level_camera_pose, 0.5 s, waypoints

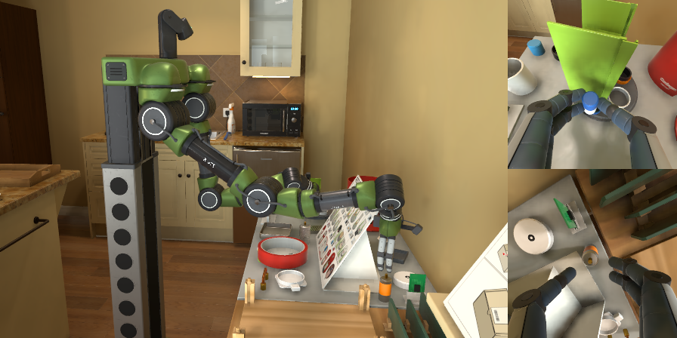R 384 534 1120, 0 100 -1, -44 -1 -90, 46, tips 0 -32 145, 12 31 146, -12 31 146. L 249 572 1811, 11 64 76, 99 0 -14, 15, tips 0 14 145, 12 -17 146, -12 -18 146. Base. Camera 656, 0 23 97, 100 -1 0
R596634530500600499456499410046t500500500i500500500m500500500 L562643703511564576599500486015t500500500i500500500m500500500 B500500500

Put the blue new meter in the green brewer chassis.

R596633530500600499456499410047 L565645705507564577600500490000t500485493i500513496m500513496
